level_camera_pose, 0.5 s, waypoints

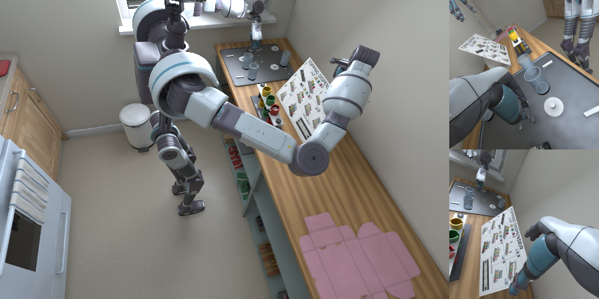R 576 783 927, 1 100 0, 34 0 94, 119, tips 21 -14 152, 30 130 154, 6 130 155. L 274 1069 1583, 0 100 1, -28 -1 96, 4, tips 21 -40 153, 24 -75 155, 9 -54 84. Base. Camera 2012, 6 83 56, 100 -7 0
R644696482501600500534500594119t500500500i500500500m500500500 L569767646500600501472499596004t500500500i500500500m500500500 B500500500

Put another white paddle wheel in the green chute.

L570753619500600500473500596000t502484495i503516495m500499495
